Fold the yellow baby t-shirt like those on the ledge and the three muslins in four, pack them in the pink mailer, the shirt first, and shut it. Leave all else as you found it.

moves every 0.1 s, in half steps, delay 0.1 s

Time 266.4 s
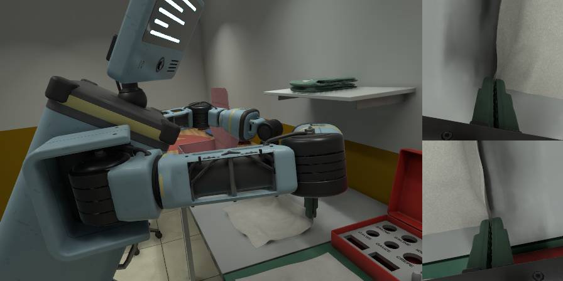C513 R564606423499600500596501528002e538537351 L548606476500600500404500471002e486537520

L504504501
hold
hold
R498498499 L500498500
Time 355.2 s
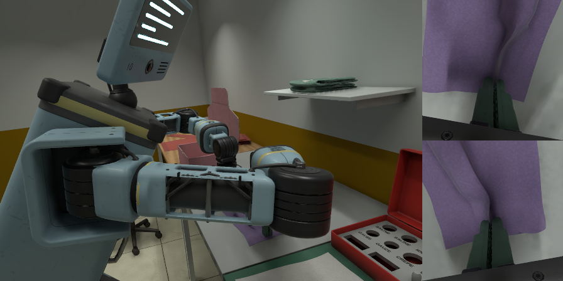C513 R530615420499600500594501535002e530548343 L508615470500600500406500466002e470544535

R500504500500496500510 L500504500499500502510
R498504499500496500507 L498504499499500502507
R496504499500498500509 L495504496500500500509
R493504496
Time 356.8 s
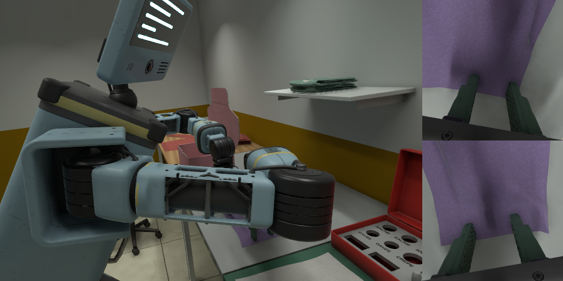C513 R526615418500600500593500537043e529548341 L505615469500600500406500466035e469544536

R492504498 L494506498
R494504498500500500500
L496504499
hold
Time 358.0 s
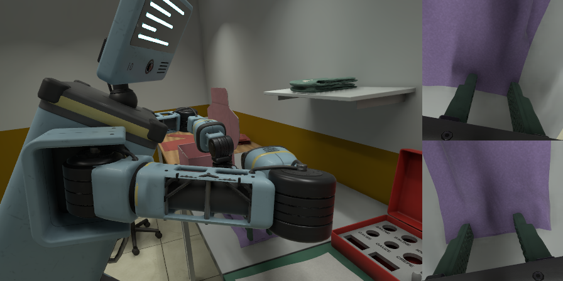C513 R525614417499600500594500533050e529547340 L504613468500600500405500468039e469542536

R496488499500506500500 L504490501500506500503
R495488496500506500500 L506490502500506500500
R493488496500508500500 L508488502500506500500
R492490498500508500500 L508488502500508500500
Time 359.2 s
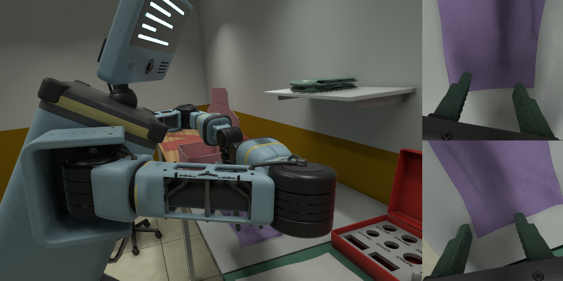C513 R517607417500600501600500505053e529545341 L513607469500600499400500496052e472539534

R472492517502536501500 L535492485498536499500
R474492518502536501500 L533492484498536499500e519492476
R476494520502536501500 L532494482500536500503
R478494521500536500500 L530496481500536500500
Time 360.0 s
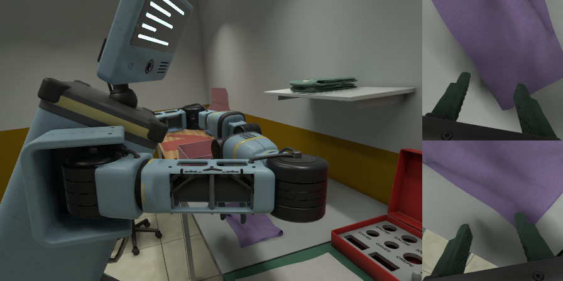C513 R507604426501600503589500454053e531546350 L526604461498600497411499546055e480539523

R492502521500528500500 L513502483498528499500
R495504519500528500500 L511502482500528500500
R495504517500528500500 L509502482500528500500e512496480
R497502518500526500500 L509504482499526502500
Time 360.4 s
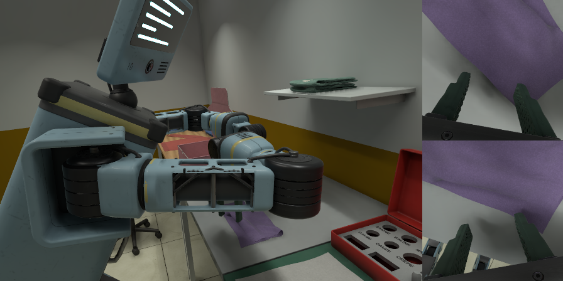C513 R505604430502600503577501436053e531547356 L529604458497600497423500564055e482540520

R499504518501524498500 L507504483498524501500
R499506518501524498500 L504506485498524501500
R500506516500524500500 L506506487500524500500
R500506515502524501500 L504506487500524500500
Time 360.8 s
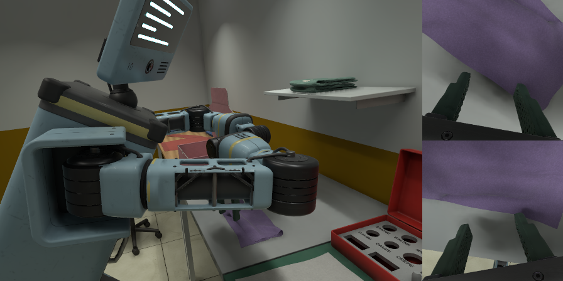C513 R505605434503600503563500422053e531548360 L530605454496600497437500578055e484540516

R502506515502522501500e499502512 L504506487500522500500
R502506515501520498500e500498515 L501506488500520500500
R503506513501520498500 L501506488500520500500
R503506511500518500500 L501508490498518501500
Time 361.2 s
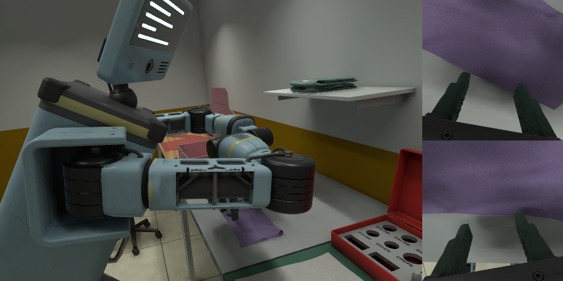C513 R505606437504600503549501413053e530549363 L531606451495600498451500587055e486541513

R504506509500516500500 L501506490498516501500
R502508509500516500500 L498506491500516500500
R502508509500514500500 L498506493500514500500
R502506507500512500500 L500506494500512500500
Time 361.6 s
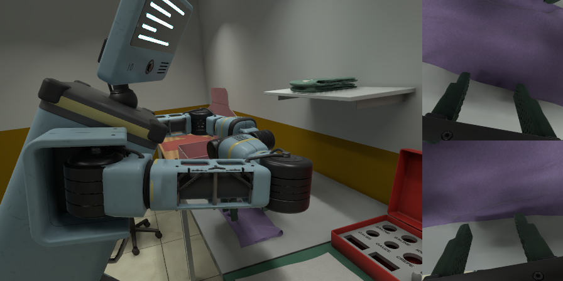C513 R505608439504600502537501407053e530550365 L531608449494600498463500593055e487542511

R503504505500510500500 L499506496500510500500
R503502503 L499502498500506500500
R501500502500502500500 Le500492500
hold
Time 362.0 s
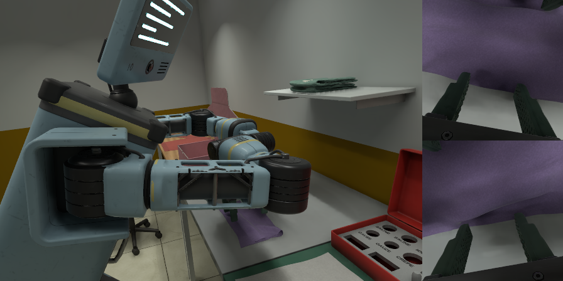C513 R506609440505600502531501405053e530551366 L531609448494600498470500595055e487543510

hold
R507502490501500498483 L505502489497500512481
R516500480501500496463 L513502477494500521461
R529502469501500496500 L516504465494500523500
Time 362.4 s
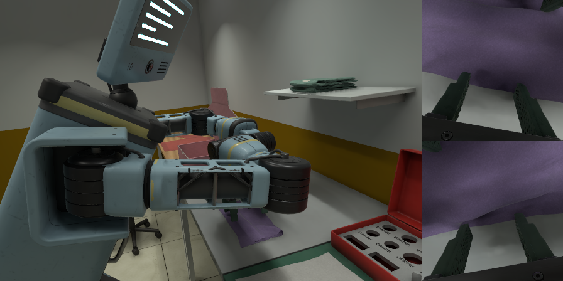C513 R506609440505600502530500405048e530551366 L531609448491600497470500595054e488543508

R536502467501500496476 L513506460492500521470
R537504473501500496500 L509512467493500517500
R530506483501500496500 L506518479497500512500
R519514491 L503520488
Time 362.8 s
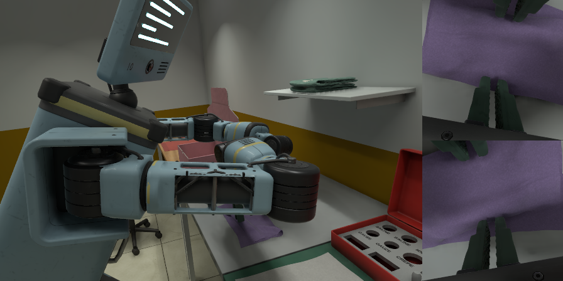C513 R513609434508600503530501405009e530550358 L534610440476597492470500595008e491547497

R509518496 L502520494
R504520501 L500516500
R501520502e499504502 L500510500
R498516499500500500497
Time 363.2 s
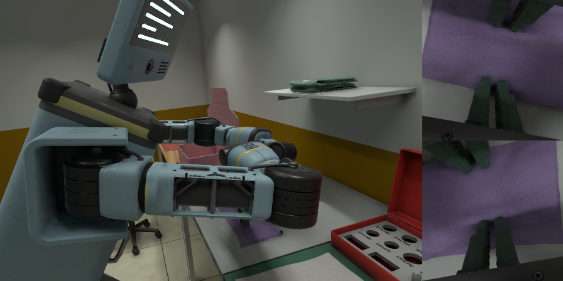C513 R516613433509600503530500405009e530552356 L534614438473596492470500595008e492550494

R498508499 L500504500
R494504498500500500507
R492504498
R489504495
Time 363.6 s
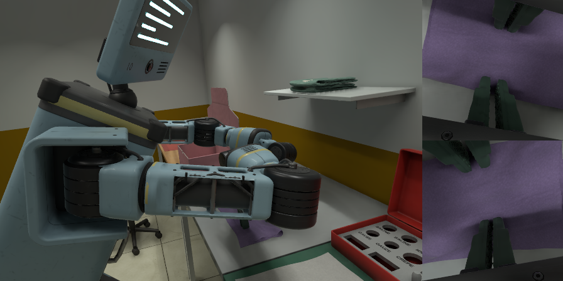C513 R516615433509600503530500405008e530552356 L534615438474596492470500595008e492550494

R487504494
R487504496
R487504496
R485504496
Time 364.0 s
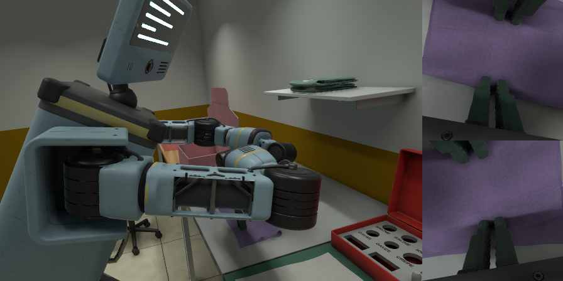C513 R513615432509600503530500405008e530553356 L534615438474596492470500595008e492550494

R487504494
R489504495
R490504497
R492504498
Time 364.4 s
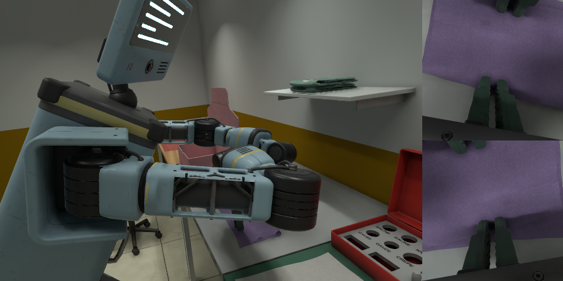C513 R511615431509599503530500405008e530553356 L534615438474596492470500595008e492550494

hold
hold
hold
R498492499 L501494502501500496500
R498482501500500500522 L499484504502500492522
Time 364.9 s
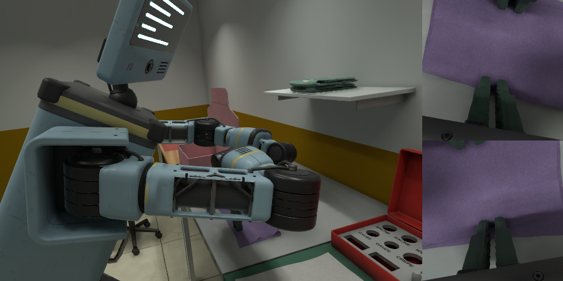C513 R511615431509599503530500405008e530553356 L534615438474596492470500595008e492550494

R496474513 L494476513504500487500
R495476526500500500537 L489478524505500483535e492470545
R492484537499500502500 L486486536505500483500
R491496541 L485498539504500485500
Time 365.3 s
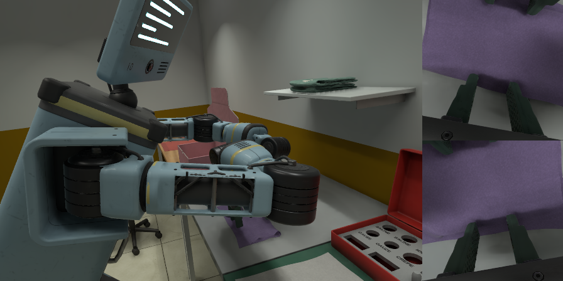C513 R510610434509599503530500405042e530551359 L533611441482598494470500595044e490546500

R491508533499500502500 L487510532504500487500
R492518521499500504500 L490518520503500490500
R493522509499500504500 L495522509504500495500
R494522500497500503500e498506506 L499520502
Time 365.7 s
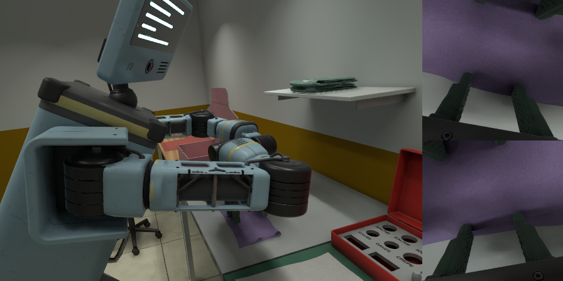C513 R508612440507600503530500405051e529553366 L530612448492600497470500595050e487544509

R494518498 L501516498501500498500
R494514498 L500510500
R496508499 L500506500
hold
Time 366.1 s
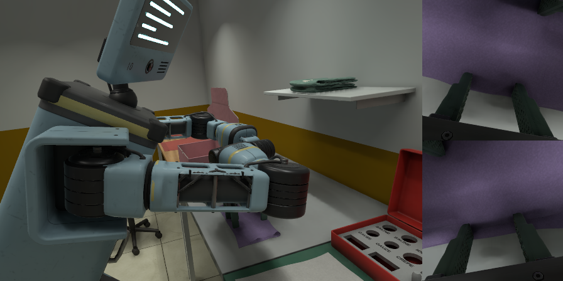C513 R507615441506600501530499405051e529554367 L530615448494600498470500595050e487546509

hold
R498506499500500500493 L500506500500500500493
hold
hold
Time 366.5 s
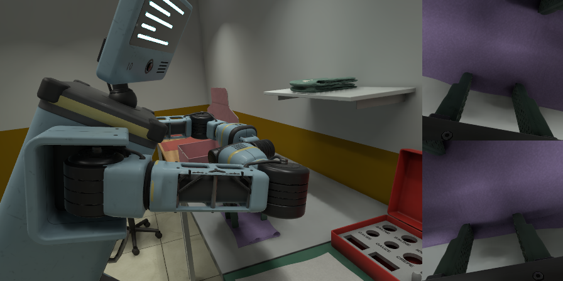C513 R506615441507600502530500405044e529554367 L530615448495600498470500595048e487546509

hold
R501506498499500502497 L499506502499500502497
hold
hold
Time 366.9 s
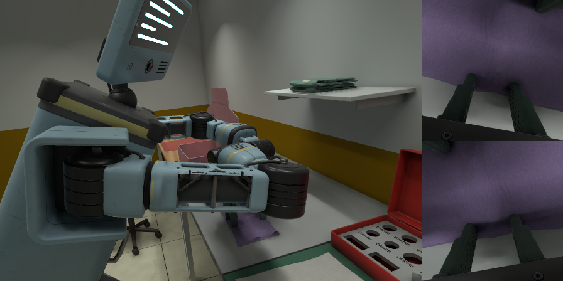C513 R506615441506600502530500405041e529554367 L530615448495600498470500595041e487546509

R500506500500500500495 L500506500500500500496
hold
hold
R501506498499500502496 L500506500499500502495
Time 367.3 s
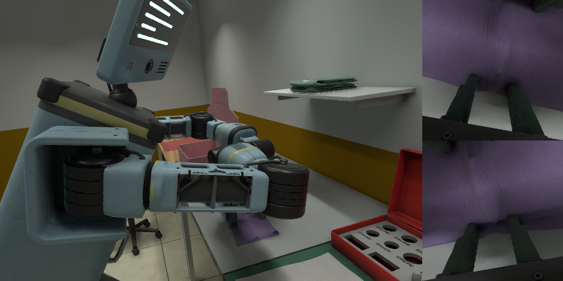C513 R506615441507600502530500405036e529554367 L530615448495600498470500595037e487546509

hold
hold
hold
R500506500500500500496 L499506502500500500496
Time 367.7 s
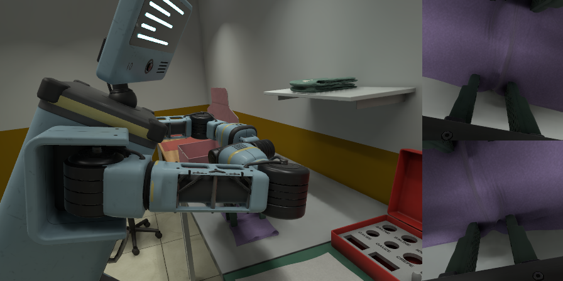C513 R506615440506600502530500405033e529554367 L530615448494600498470500595032e487546509

hold
hold
hold
R501508498500500500495 L500506500499500502496
hold
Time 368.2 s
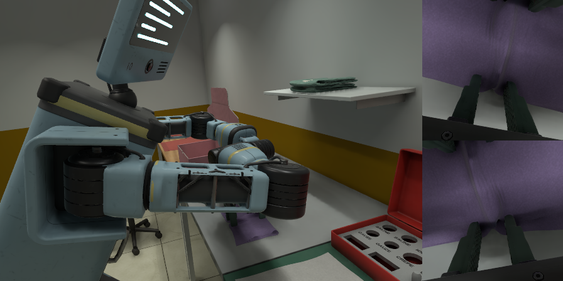C513 R506615441506600502530500405029e529554367 L530615448495600498470500595029e487546509

hold
hold
R498506499498500501496 L500506500500498500495
hold
